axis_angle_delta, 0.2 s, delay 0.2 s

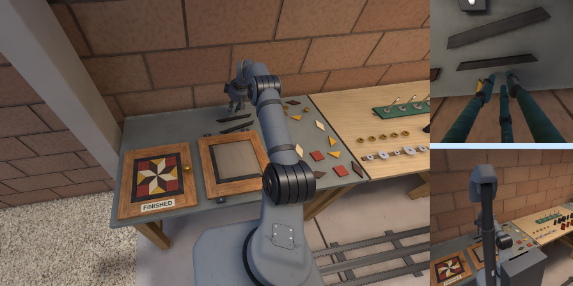R 785 -77 41, 26 6 -96, -64 75 -13, 30. Base. Head -10 52. Camera 13 156 767, 61 -11 -79, -17 -99 0

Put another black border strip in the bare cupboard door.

position: 0.2 -0.3 -2.1; rotation: 0.05 -0.09 -0.99 0.5
base: 0.0 0.0 0.0
head: -0.1 -0.1
